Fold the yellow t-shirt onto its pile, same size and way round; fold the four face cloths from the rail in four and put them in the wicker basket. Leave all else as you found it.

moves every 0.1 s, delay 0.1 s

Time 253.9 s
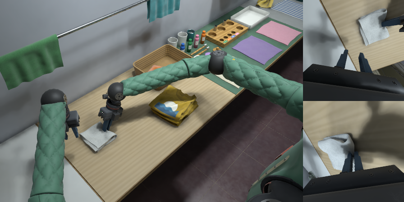C545 R447753446469590469563543564008e585685498 L421721412509600502598491518034e447685290

hold
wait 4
R502498500499500500500
R502494501499500501500
R504488504497500503500
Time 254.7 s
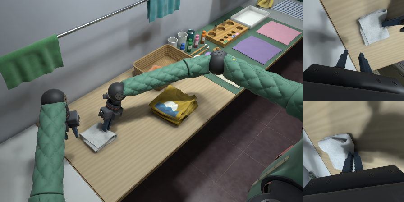C545 R448752447469590468563544564007e586685498 L421721412509600502598491518034e447685290

R506482507496500504500 L502497500
R508478512495500505500
R509477514494500505500
R511478518495500505500e516505509
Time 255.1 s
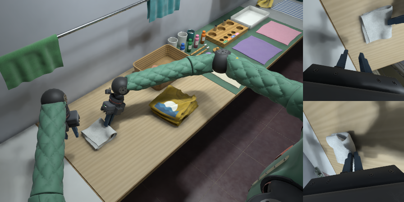C545 R450746450464586463560551561007e591685502 L421720412509600502598491518034e447685290

R512481519496500504500e515504508
R512483521496500504500e514506507
R513487522496500504500e513510506
R512487523496500504500e515509506
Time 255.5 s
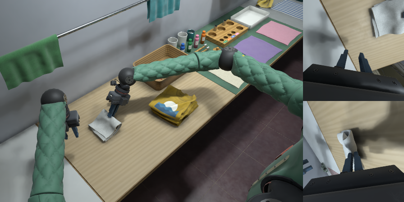C545 R454739458459581458557558558007e600686507 L421720412509600502598491518034e447684290

R513488524496500504500
R513489523497500503500
R513490525497500503500
R512491523
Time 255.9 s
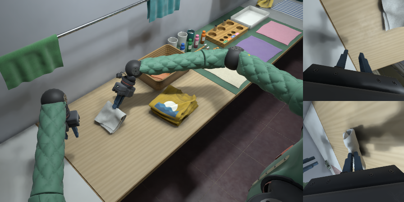C545 R459734468455577455554564555006e609688511 L421720412509600502598491518034e447685289

R512492525498500502500
R511492525e507504502
R512493527498500502500e506504502
R511492526
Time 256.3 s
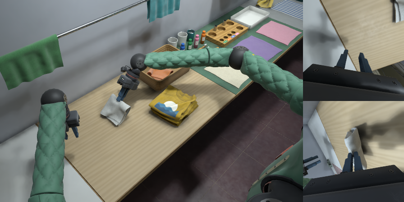C545 R463732479454575453553566553006e615689514 L421720412509600502598491518034e447685289

R512493526498500501500
R513493525498500501500
R513493525498500502500
R513492525
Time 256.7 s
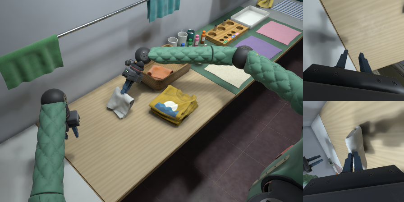C545 R467729489452573451551569552006e620689516 L421720412509600502598491518034e447684289

R513492524e503500501
R513490524500500501500e502497502
R513491525
R513491525
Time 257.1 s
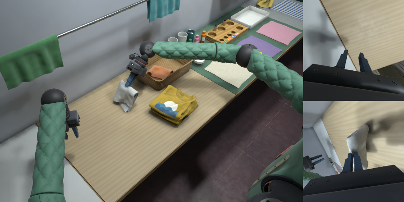C545 R472727500451572450550570551006e626688518 L421720412509600502598491518034e447685289

R513490524
R514491524499500501500
R515492524
R516493524
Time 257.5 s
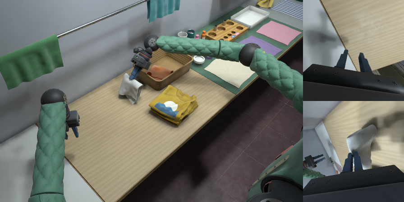C545 R477724510451571450550570551006e630688519 L421720412509600502598491518034e447685289

R517493523e502497501
R518495523
R518495523499500501500
R518497522
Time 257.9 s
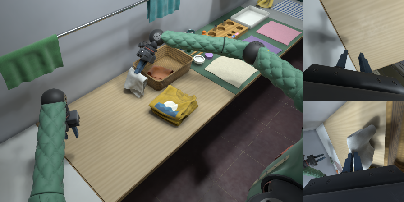C545 R484721520451571450550571551006e635686521 L421720412509600502598491518034e447685289

R518497524
R518496523
R518497522499500501500
R518500522e501501500
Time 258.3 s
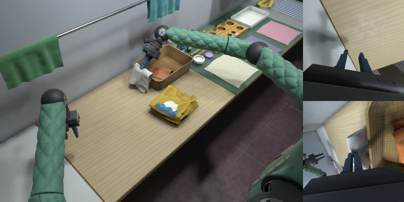C545 R491721530450570449549571550006e640687521 L421720412509600502598491518034e447685289

R519503522e500502500
R519506521
R517511519
R514511516
